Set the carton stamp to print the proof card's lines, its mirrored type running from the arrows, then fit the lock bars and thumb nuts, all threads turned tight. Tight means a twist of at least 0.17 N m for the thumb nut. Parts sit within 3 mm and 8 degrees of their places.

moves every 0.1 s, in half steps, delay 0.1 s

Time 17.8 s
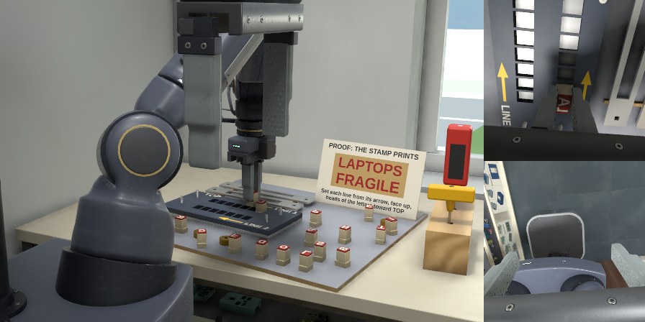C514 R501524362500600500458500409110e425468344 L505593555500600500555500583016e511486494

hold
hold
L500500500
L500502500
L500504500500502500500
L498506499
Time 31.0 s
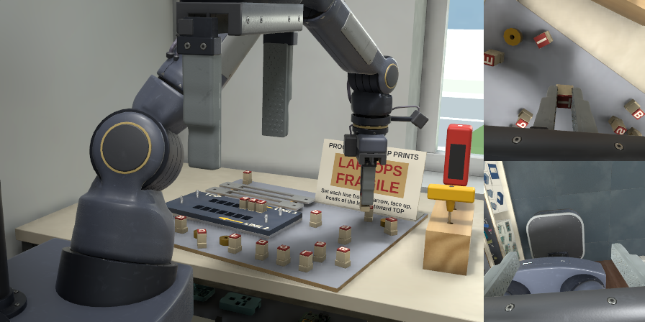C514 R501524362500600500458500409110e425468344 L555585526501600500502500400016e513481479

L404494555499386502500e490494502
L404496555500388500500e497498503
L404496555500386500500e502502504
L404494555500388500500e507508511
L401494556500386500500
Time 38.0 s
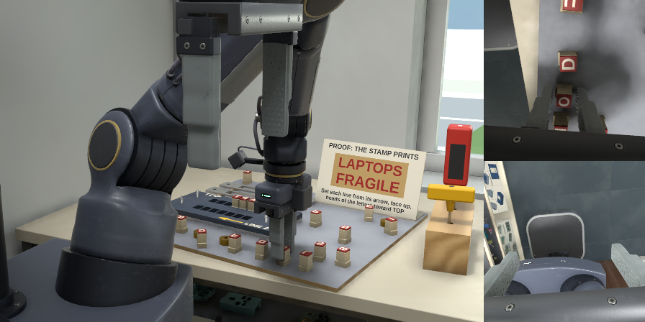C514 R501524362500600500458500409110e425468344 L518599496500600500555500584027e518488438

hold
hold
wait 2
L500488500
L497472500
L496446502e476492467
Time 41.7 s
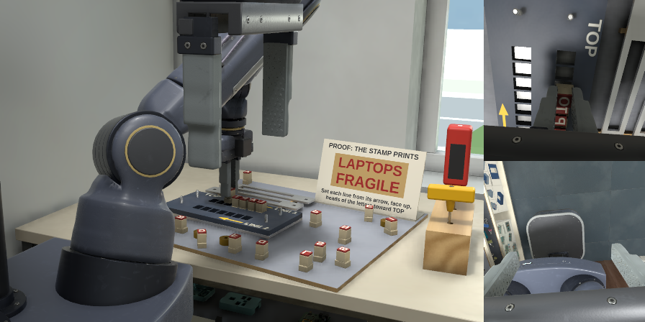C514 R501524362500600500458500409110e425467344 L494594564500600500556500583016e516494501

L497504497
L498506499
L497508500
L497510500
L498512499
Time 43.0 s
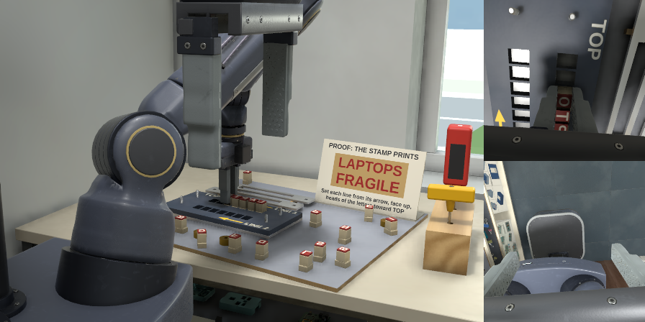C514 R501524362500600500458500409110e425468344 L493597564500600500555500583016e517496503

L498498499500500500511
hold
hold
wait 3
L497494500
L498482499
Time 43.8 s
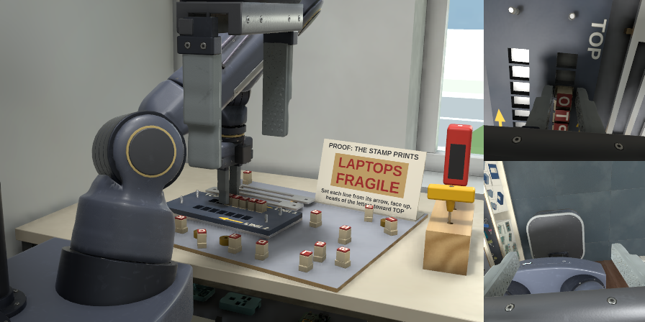C514 R501524362500600500458500409110e425467344 L493597564500600500556500583027e517496502

L508468494
L531454482500502500500
L560452469500504500500
L590468455500508500500
L610488446500508500500e525490432
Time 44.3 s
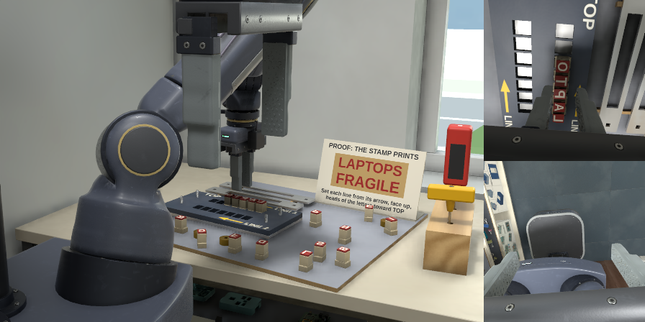C514 R501524362500600500458500409110e425467344 L502588559500600500557500582027e516491495

L620502441500508500500e535504433
L616508443500508500500e534510440
L603510448500508500500e528512451
L583510457498506499500e524512462
L556506471500504497500
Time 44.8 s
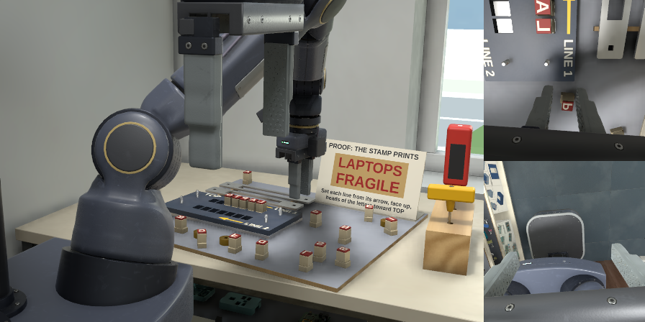C514 R501524362500600500458500409110e425467344 L531590545499600500563500578027e524491479

L528502485
L511500493
hold
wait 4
L496498499
hold
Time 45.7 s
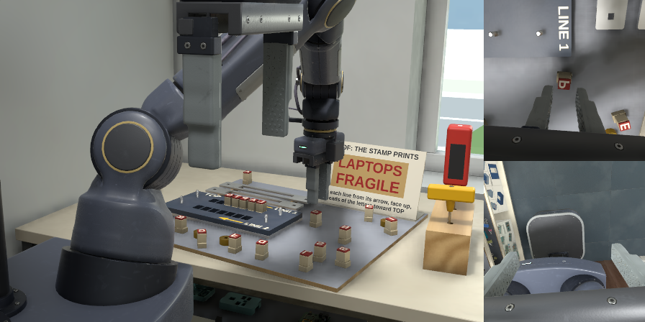C514 R501524362500600500458500409110e425467344 L538590542500600500564500577027e526492476

hold
L497498500
hold
L497500500
L498508499
L498520499500502500500
L498530499
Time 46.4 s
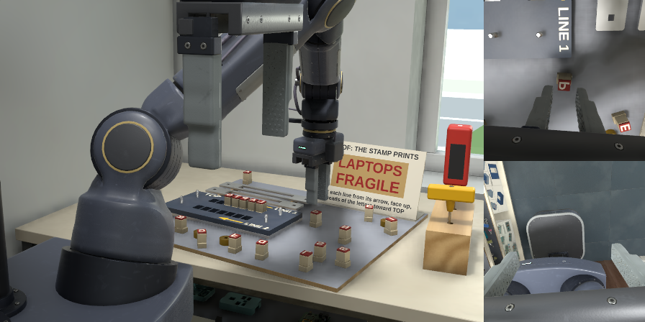C514 R501524362500600500458500409110e425467344 L537591542500600500564500577027e526492476

L497534500
L496530499
L496520499500500500480
L498510499
hold
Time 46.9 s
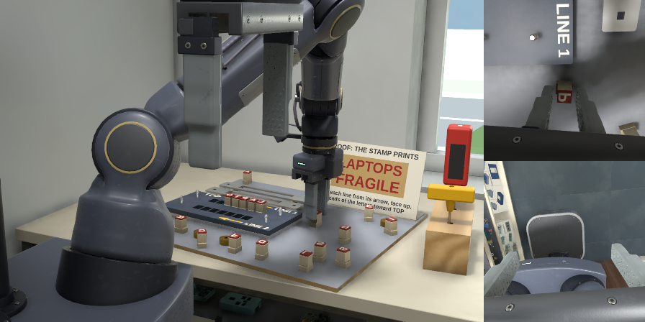C514 R501524362500600500458500409110e425467344 L537599542500600500565500576027e529496478

hold
hold
hold
hold
L497486500500510500500
L497470500500524500500
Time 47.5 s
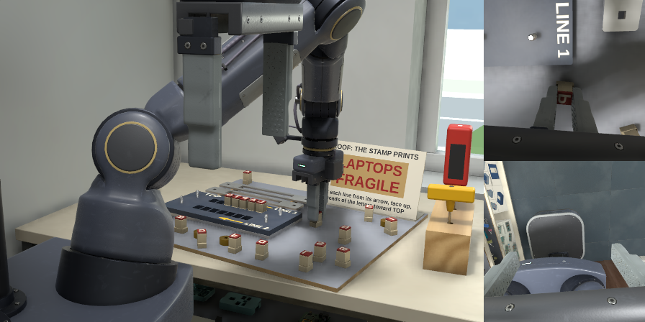C514 R501524362500600500458500409110e425467344 L537599542500600500565500576016e529496479

L496444499500544500500
L490422502500566500500
L462420518500584500500e436442511
L428428533500598500500e423442529
L405440545500604500500e413448542
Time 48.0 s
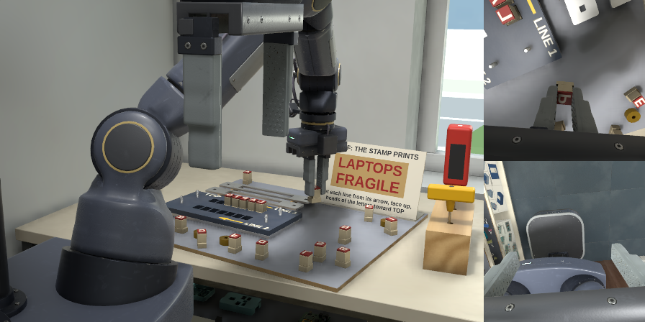C514 R501524362500600500458500409110e425467344 L535585544500600500592500539016e519486479

L395444550500608500500e409454544
L392446551499606502500
L394448549499606502500
L392450551502608501500
L395458550503610500500
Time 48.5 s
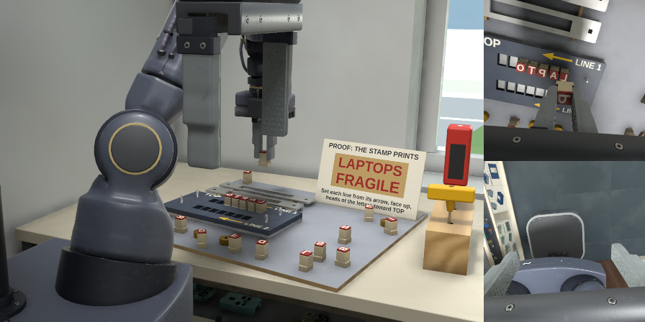C514 R501524362500600500458500409110e425467344 L509571557500600499586500448016e496475489

L413488542500612500500
L436526530500612500500
L463570516500612500500
L485598506502604501500
L494604500502590501500
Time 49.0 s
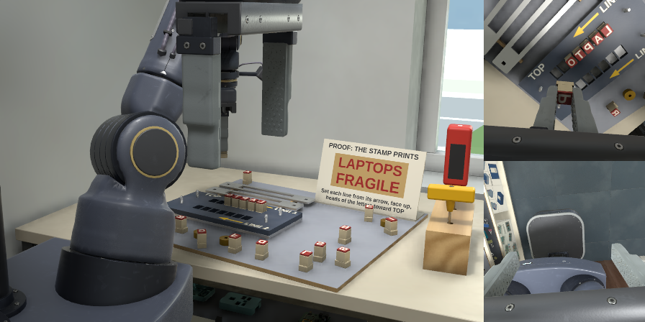C514 R501524362500600500458500409110e425467344 L489573566500600499504499400016e493477498

L498588499501574498500
L498560499501554498500
L498538499501536498500
L498518499500518500500
L498506499
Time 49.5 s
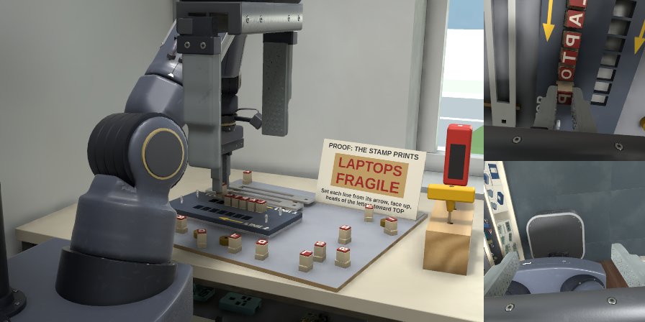C514 R501524362500600500458500409110e425467344 L489593566500600500447500415016e497484507

hold
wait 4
L498500499
L498504499
L498508499e509506502
L498508499e509506502
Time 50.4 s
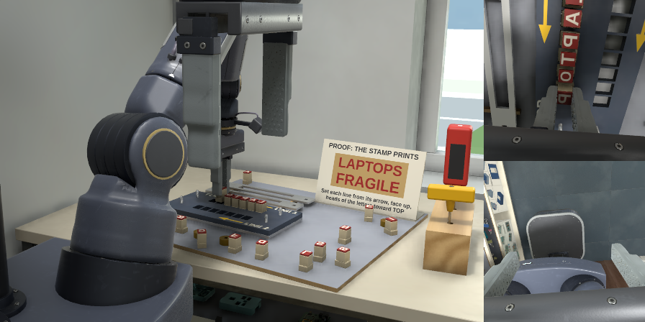C514 R501524362500600500458500409110e425467344 L489594566500600499445499417016e498485508

L500508497501502498500e506506502
L498508499e503504503
L498510499
L498508499
hold
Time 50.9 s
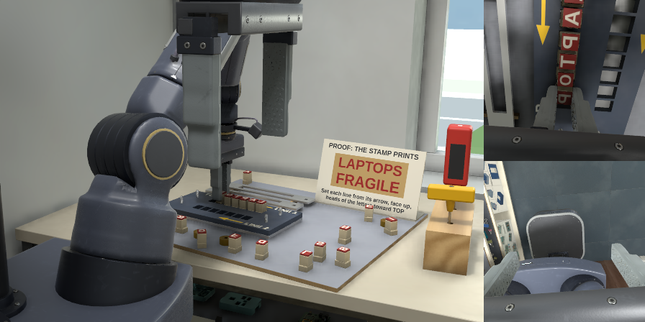C514 R501524362500600500458500409110e425468344 L489597566500600500444500417016e499487508

hold
L498500499500500500511
hold
hold
hold
L497492497
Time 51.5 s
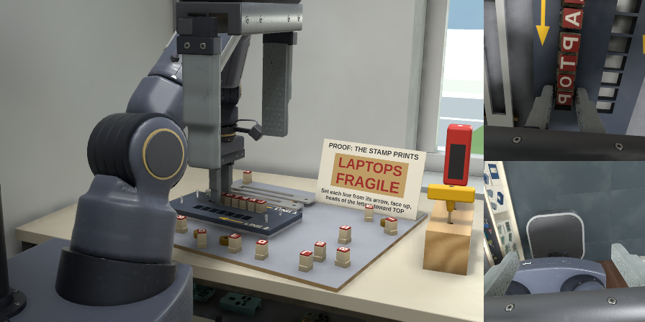C514 R501524362500600500458500409110e425468344 L489598566500600500444500417027e499487509

L497482497
L502466491
L514448478500498500500
L529442453500496500500
L548454428500496500500
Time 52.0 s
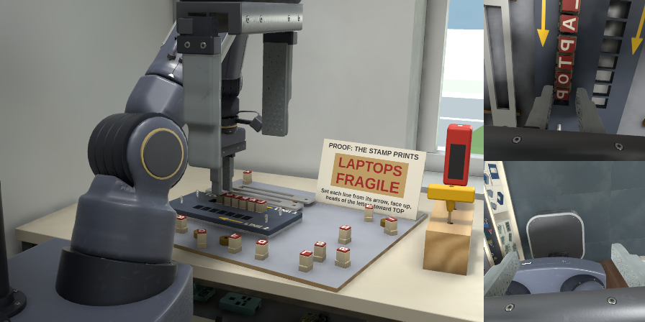C514 R501524362500600500458500409110e425468344 L490591564500600500444500417027e497483504

L563470406500494500500
L566484399500494500500
L568496398499494502500
L568504398499494502500
L568510398498494499500
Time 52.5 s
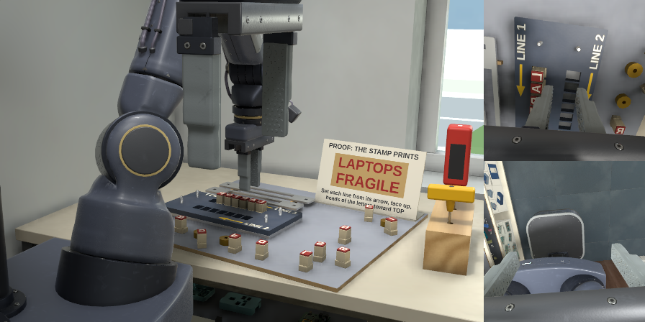C514 R501524362500600500458500409110e425468344 L506585541500600501448500414027e484471490

L568512398498494499500
L566514399498494499500
L568514398500494500500
L563512404500494500500
L555510416498494499500
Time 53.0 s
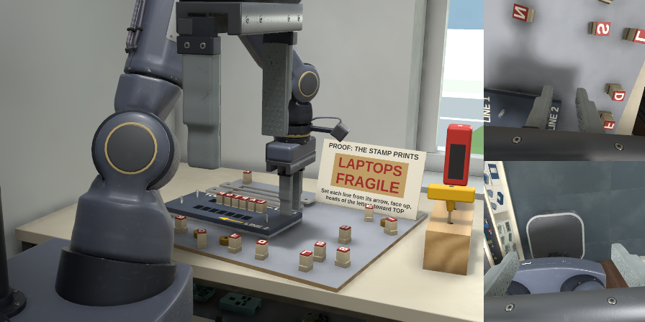C514 R501524362500600500458500409110e425468344 L524588515500600500453500412027e482469488

L541508435
L526504457498496499500
L515502473
L506500490
hold
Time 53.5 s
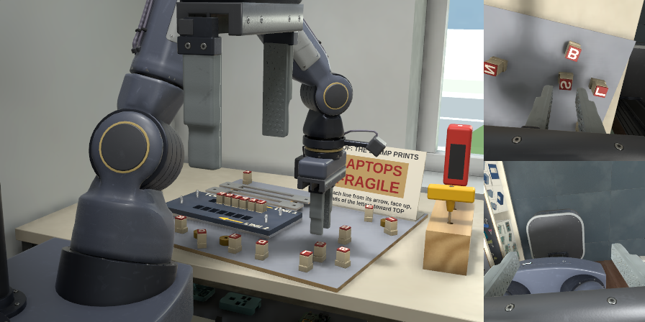C514 R501524362500600500458500409110e425468344 L534590500500600500456500410027e487470486

hold
L497498500
L497502500
L497510500
L497522500
L497532500500502500500
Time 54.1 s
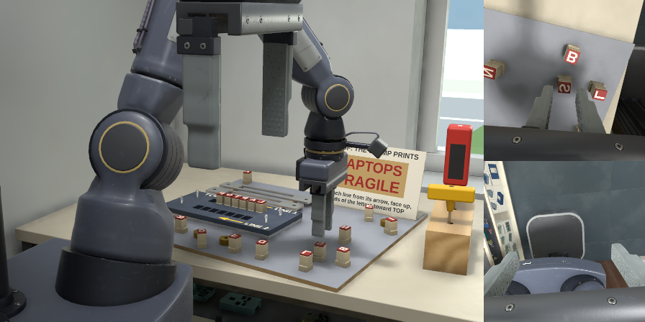C514 R501524362500600500458500409110e425468344 L534591499500600500456500410027e489470485

L497534500
L498528499
L498518499500500500480
L497508500
L497502500
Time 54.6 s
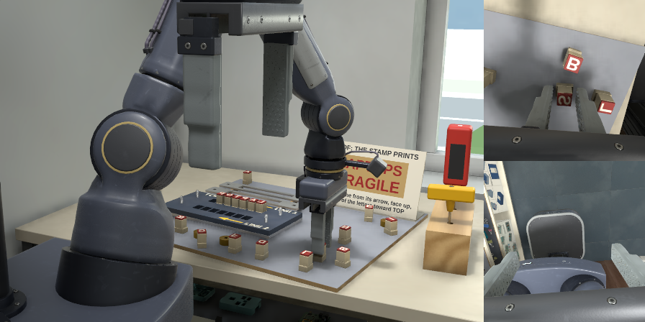C514 R501524362500600500458500409110e425468344 L534599499500600500455500411027e497473485

hold
hold
hold
hold
hold
L497486500
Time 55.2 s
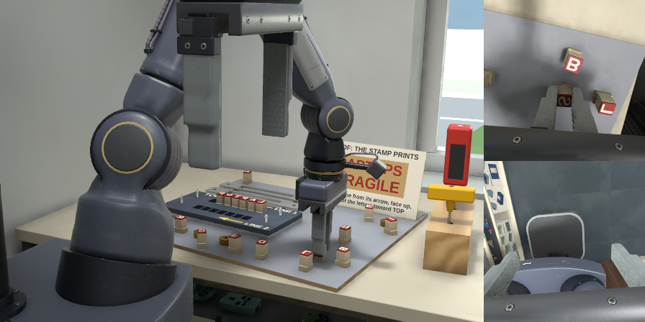C514 R501524362500600500458500409110e425468344 L534599499500600500455500411016e497473485

L497470500
L497444500501498498500
L491428508501490498500
L471434538500454500500
L448458571499416502500
